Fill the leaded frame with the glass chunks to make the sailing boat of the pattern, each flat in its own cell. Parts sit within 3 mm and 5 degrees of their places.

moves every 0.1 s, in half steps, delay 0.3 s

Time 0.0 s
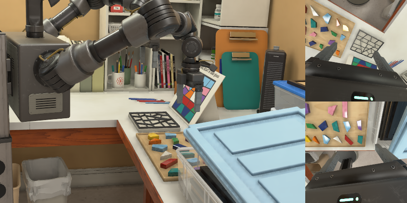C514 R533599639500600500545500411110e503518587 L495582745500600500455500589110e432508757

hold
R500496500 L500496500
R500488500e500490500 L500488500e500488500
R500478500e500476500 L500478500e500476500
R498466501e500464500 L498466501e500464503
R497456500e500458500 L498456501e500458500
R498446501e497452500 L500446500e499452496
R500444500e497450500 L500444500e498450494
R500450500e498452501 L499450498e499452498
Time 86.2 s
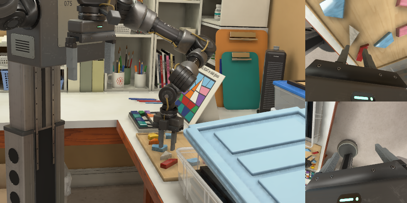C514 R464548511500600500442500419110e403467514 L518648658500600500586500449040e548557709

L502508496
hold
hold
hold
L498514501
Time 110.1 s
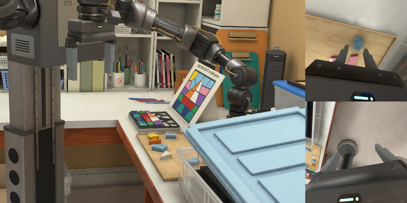C514 R464548511500600500442500419110e403467514 L585649667499600500522500402045e551551710

hold
hold
L497516500500502500500
L498530501
L498534501
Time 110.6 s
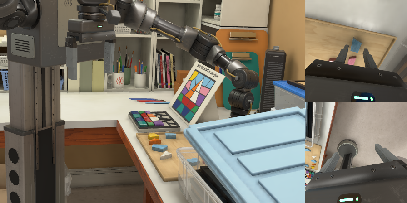C514 R464548511500600500442500419110e403467514 L586651666500600500521500402045e551552706

L501526502
L500516500
L500508500500500500460
L500502500500500500460
L498500501500500500460
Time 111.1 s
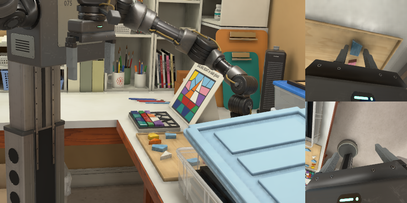C514 R464548511500600500442500419110e403467514 L586657666500600500520500402045e550555704

L500500500500500500469
L500500500
L500492500
L500478500
L500454503
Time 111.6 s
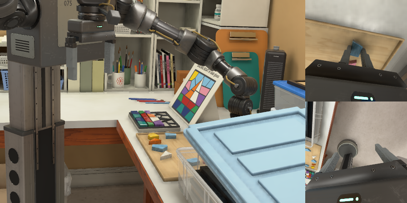C514 R464548511500600500442500419110e403467514 L586658666499600500520500402030e549556703

L496438508500496500500
L484442528500486500500e507464558
L469462554500474500500
L448484590500458500500
L435494616500444500500
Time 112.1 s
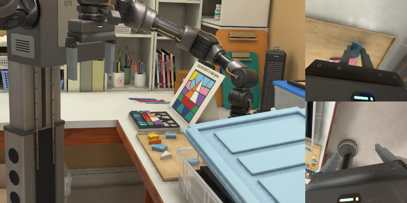C514 R464548511500600500442500419110e403467514 L585647668500600500524500403030e551550711

L426500630498436501500
L423500633498436501500
L423500633500436503500
L423498633500436503500
L425500631498436501500
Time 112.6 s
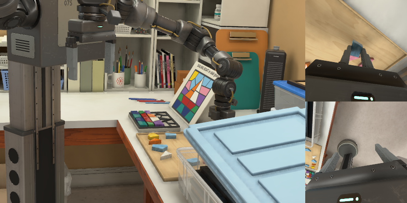C514 R464548511500600500442500419110e403467514 L571645693501600500561500420030e545547735

L424500634500436500500
L423500635500436500500
L423498633500436500500
L423498633500436500500
L426500630498436501500
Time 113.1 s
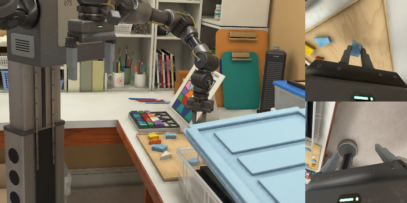C514 R464548511500600500442500419110e403467514 L552645726500600500594500465030e530536763

L430504622498440501500
L439506608500448500500
L456510577500464500500
L476512544500480500500
L491510517
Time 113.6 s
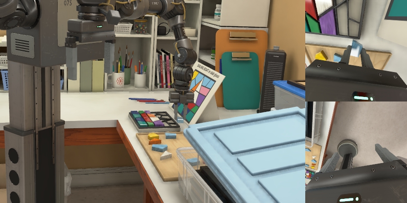C514 R464548511500600500442500419110e403467514 L533646758500600500598500518030e519519775

L496506505503498500500
hold
L500500500500500500500
L500500500
L500500500
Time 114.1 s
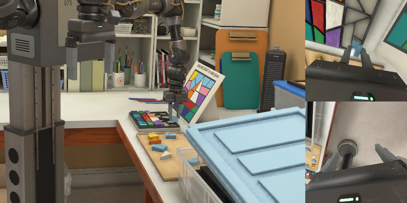C514 R464548511500600500442500419110e403467514 L529648766500600500595500531030e518517776

hold
hold
L500512500
L500524500
L497528500
L500524500499500498500
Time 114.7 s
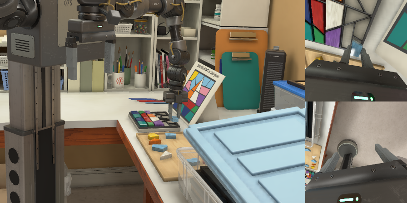C514 R464548511500600500442500419110e403467514 L529649766500600500595500531030e518518776

L500516500
L500510500
L500504500
L500502500500500500510
L500500500500500500507
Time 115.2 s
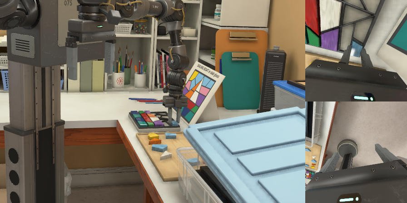C514 R464548511500600500442500419110e403467514 L529654766500600499595500531030e519523775

hold
hold
hold
hold
L499490498
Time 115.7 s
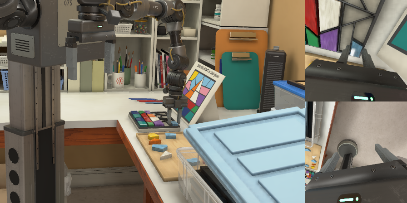C514 R464548511500600500442500419110e403467514 L529655766500600499595500531037e519523775

L499478498500502500500
L501466492500504500500
L503462475500508500512
L508474441500520500500
L511490406500532500500
L517500378500542500500
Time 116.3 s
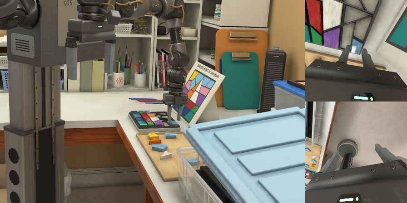C514 R464548511500600500442500419110e403467514 L529650765501600499596500530037e519520776

L519500367501546502500
L519500361501548502500
L518500363500548500500e538568458
L518500360500548500500e547572443
L519500361500548500500e553572428
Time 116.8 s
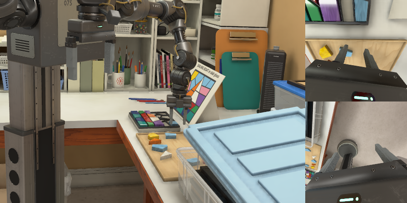C514 R464548511500600500442500419110e403467514 L533647736500600500600500494049e523527772

L518500360500548500500
L518500363500548500500
L517500361502548499500
L517500361502548499500
L518500363500546500500
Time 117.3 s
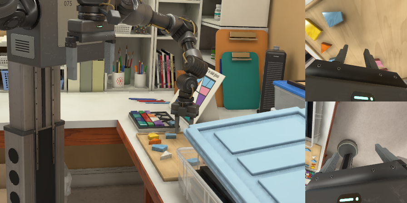C514 R464548511500600500442500419110e403467514 L537647704500600499591500458049e533542759

L517500365500546500500
L517504371500544500500
L513510386502538499500e527514381
L509514420502528499500e520500411
L506516455500516500500e513494447
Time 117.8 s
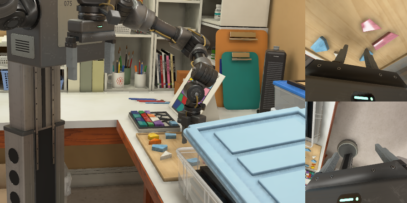C514 R464548511500600500442500419110e403467514 L541648670500600499566500425049e544555730

L502512483
L500508497
hold
hold
hold
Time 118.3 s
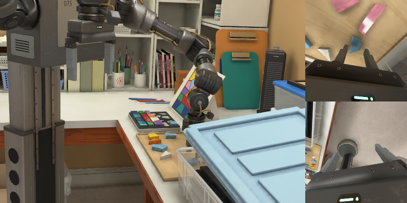C514 R464548511500600500442500419110e403467514 L543651655500600500552500415049e548557711

L500514500
L500528500
L500534503
L500528503
L501516502
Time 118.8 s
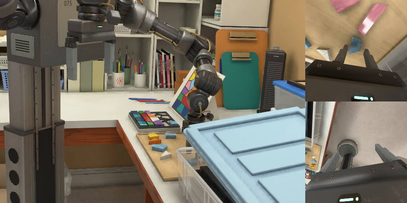C514 R464548511500600500442500419110e403467514 L543654655500600500552500415049e548559711

L500508500500500500460
L500502500500502500460
L498500501500502500460
L500500500499500498460
L500500500500498500465
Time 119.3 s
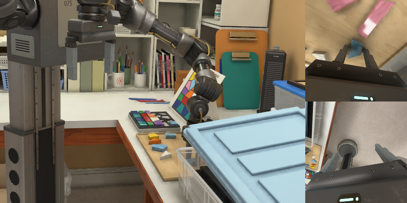C514 R464548511500600500442500419110e403467514 L543658656499600500552500415049e547561710

hold
L500498500500500500500
L500490500
L500478500
L501456502
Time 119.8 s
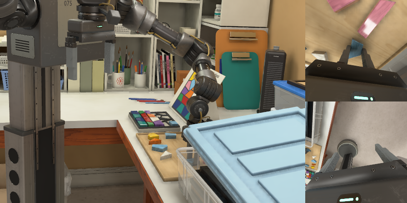C514 R464548511500600500442500419110e403467514 L543658656499600500552500415034e547561710

L498438507500504500500
L495444529500514500500
L491464560502526499500
L486482599501542502500
L481494626501554502500
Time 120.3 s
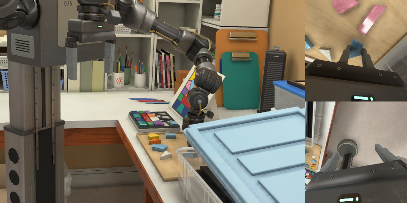C514 R464548511500600500442500419110e403467514 L543647658500600499549499413034e549555714

L479500643500560500500
L477500644500562500500
L476498645500564500500
L477498644498564501500
L478500646498564501500
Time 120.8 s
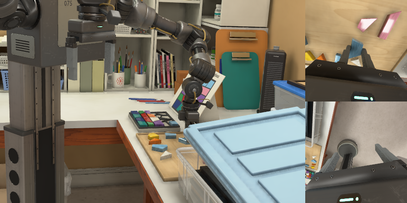C514 R464548511500600500442500419110e403467514 L539645684500600500512500401034e545549735

L478500646500564500500
L478500646500564500500
L480498644500564500500
L478498646500564500500
L479498643499564498500
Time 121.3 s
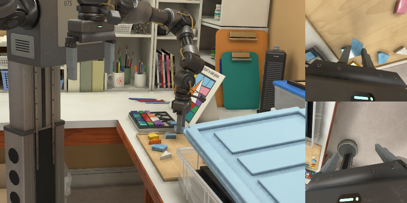C514 R464548511500600500442500419110e403467514 L533645724500600500453500412034e527531767

L479498643499562498500
L479500643500562500500
L480504634500560500500
L483506619500554500500e484488512
L488510583500538500500
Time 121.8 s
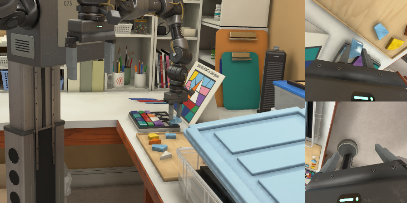C514 R464548511500600500442500419110e403467514 L528645760500600500414500449034e516516777

L494512545502522499500
L495510516
L498504504
L500502500
hold
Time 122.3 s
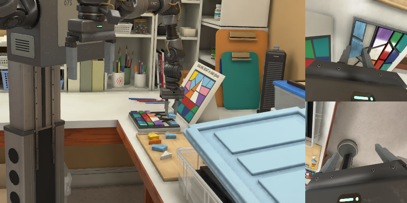C514 R464548511500600500442500419110e403467514 L525648779500600500403500476034e515515779

hold
hold
L500512500
L499524498
L499528498
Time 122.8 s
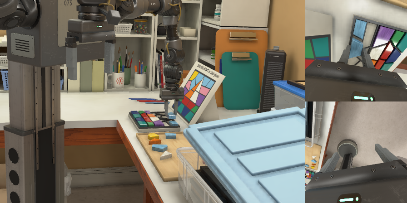C514 R464548511500600500442500419110e403467514 L525648779500600500403500476034e515516778

L500522500502500499500
L498516501
L498510501
L500506500
L502502499500500500510
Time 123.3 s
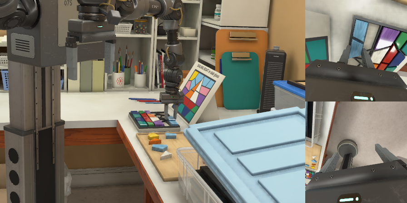C514 R464548511500600500442500419110e403467514 L525654779500600501403500476034e517521777

L500500500500500500507
L500500500
hold
hold
hold
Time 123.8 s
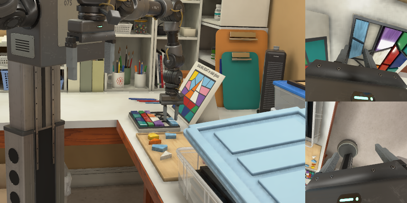C514 R464548511500600500442500419110e403467514 L525655779500600501403501476043e518522776

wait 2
L500488500
L500476497500498500500
L499466488500492500500
L495464474500480500534
L490474437500452500500
L483488402500424500500
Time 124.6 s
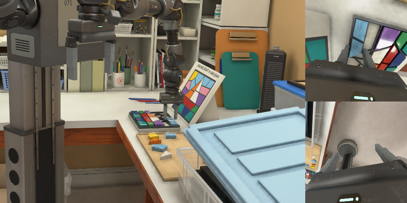C514 R464548511500600500442500419110e403467514 L525653779500600501403501475041e517520777

L478498370499404498500
L477500359499394498500
L477500356498392501500
L477500359498390501500
L477500366500394500500
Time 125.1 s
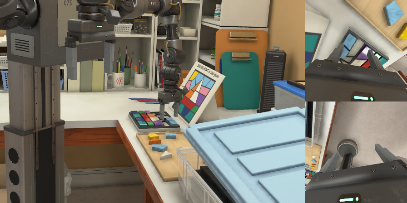C514 R464548511500600500442500419110e403467514 L522647761501600501426501433075e516517778

L478500370500398500500
L481500373500404500500
L480502376500406500500e559576422
L480502379500408500500e560576408
L481506381500408500500e560574391
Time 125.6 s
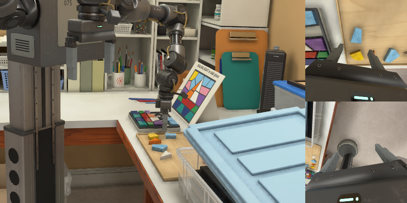C514 R464548511500600500442500419110e403467514 L516647726500600501507501400075e525531769

L480510389500414500500
L486514420500436500500
L491516456500464500500
L498512484500484500500
L498508497
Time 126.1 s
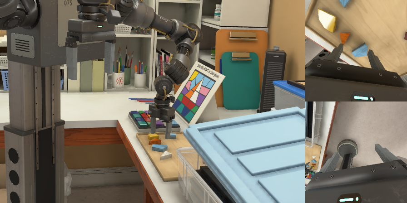C514 R464548511500600500442500419110e403467514 L511648696500600500576500435075e539550746

hold
hold
hold
L500514500
L501528502
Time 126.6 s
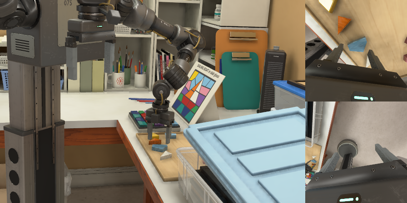C514 R464548511500600500442500419110e403467514 L510651691500600500586500449075e540555739

L500534503
L500528503
L498516501
L500508500500500500460
L500502497500500500460
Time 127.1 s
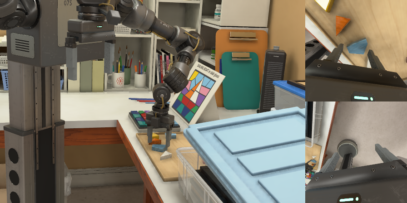C514 R464548511500600500442500419110e403467514 L510655691500600500586500448075e539557739

L500500500500500500460
L500500500500500500460
L500498500500500500490
L500490500500500500490
L500476500500500500490
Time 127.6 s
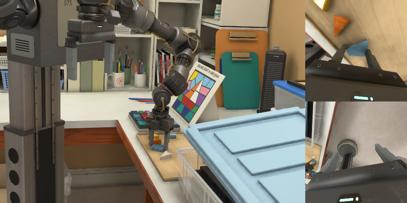C514 R464548511500600500442500419110e403467514 L510658690500600500586500448060e538558739

L500454503
L500438507500502500500
L502444529500512500500
L505464559500522500500
L507484598500536500500
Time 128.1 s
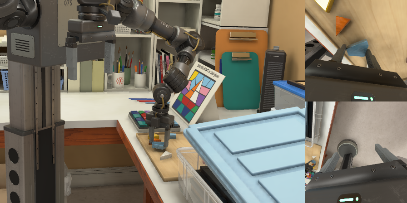C514 R464548511500600500442500419110e403467514 L510652691500600500586500448060e540554740

L509494627500546500500
L511498643500552500500
L513498644500552500500
L514498643500552500500
L514498643499554498500
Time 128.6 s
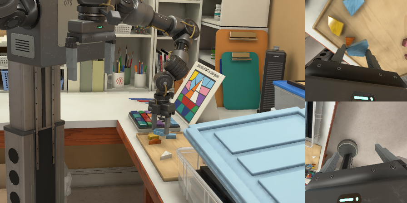C514 R464548511500600500442500419110e403467514 L512645712500600500568500427060e529537764

L513498644499556498500
L513498644499554498500
Re500502500 L513500644500554500500e467454523
L513500644500554500500
L513500641500554500500
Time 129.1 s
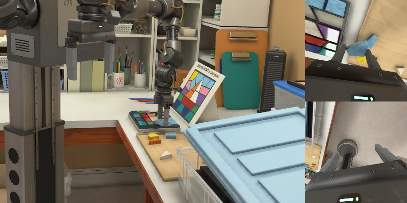C514 R464548511500600500442500419110e403467514 L515645748500600500528500404060e517517777

L511498643502554499500
L510502634502550499500
L509506619502544499500
L508510582500532500500
L505512546500518500500
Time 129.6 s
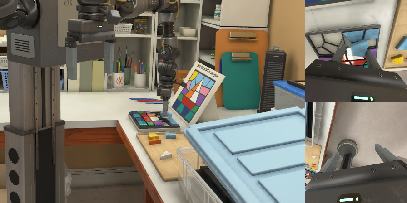C514 R464548511500600500442500419110e403467514 L518645780500600499487499401060e513513779

L503510518
L498506504
hold
hold
L500500500
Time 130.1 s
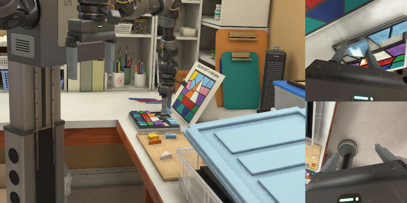C514 R464548511500600500442500419110e403467514 L520648799500600499464499407060e515518778

hold
hold
hold
hold
L499512498
L500524500
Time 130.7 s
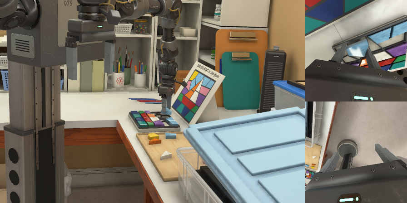C514 R464548511500600500442500419110e403467514 L520648799500600500464500407060e515518778

L500528500
L500524500
L500518500
L500510500
hold
L497502500500500500510
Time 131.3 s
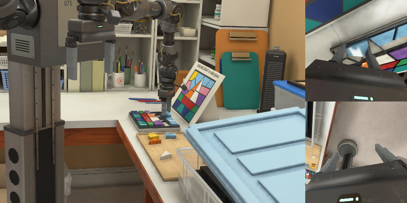C514 R464548511500600500442500419110e403467514 L520653799500600499464499407060e517524777

L498502501500500500507
L500500500
hold
hold
hold
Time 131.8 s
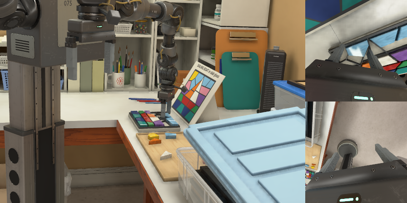C514 R464548511500600500442500419110e403467514 L520655799500600500464500407070e517526776

L500488500
L499478498500502500500
L497466490500506500500
L494462472500514500496
L487472437500532500500
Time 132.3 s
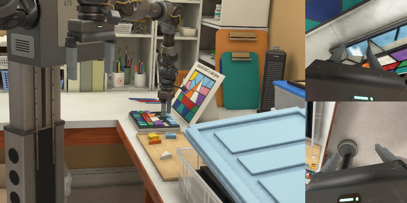C514 R464548511500600500442500419110e403467514 L520653799500600500464500407067e517525777

L481488401500552500500
L474498371500568500500
L471500358500576500500
L470500354498578501500
L472500352498578501500
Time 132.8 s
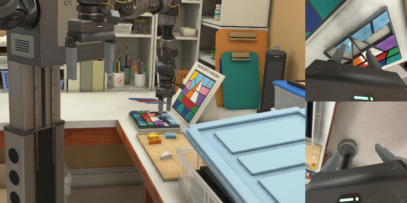C514 R464548511500600500442500419110e403467514 L517648784500600500440500420063e515515779

L471500351500580500500
L469502352500578500500
L472506362500572500500
L477510379500564500500
L482514415500546500500
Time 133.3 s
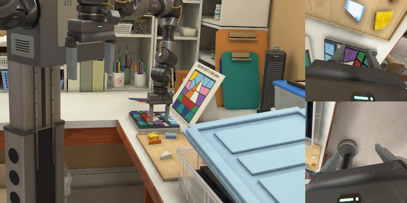C514 R464548511500600500442500419110e403467514 L510647747500600500403500476063e517519777

L491516452501526502500
L495514481500510503500
L498508494
L498504501500500500500
hold
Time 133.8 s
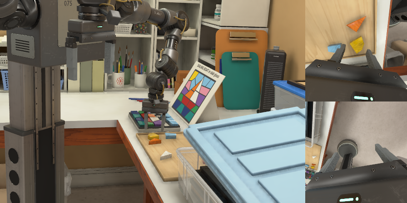C514 R464548511500600500442500419110e403467514 L505650725500600500402500518063e524535769

hold
hold
L500514500
L498528501
L498532501
L500526503
